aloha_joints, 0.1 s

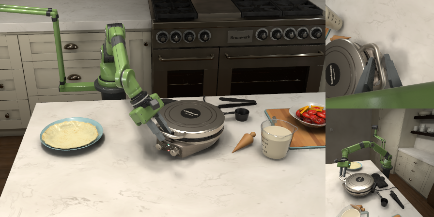R joints -7 52 56 18 67 -74, 594 193 1008, 23 54 -81, 74 -64 -21, 26. Camera 1797 90 1770, -88 7 -48, 8 100 0
[-0.123, 0.915, 0.981, 0.321, 1.172, -1.284, 0.25]

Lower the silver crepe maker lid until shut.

[-0.123, 0.912, 0.983, 0.318, 1.173, -1.283, 0.27]
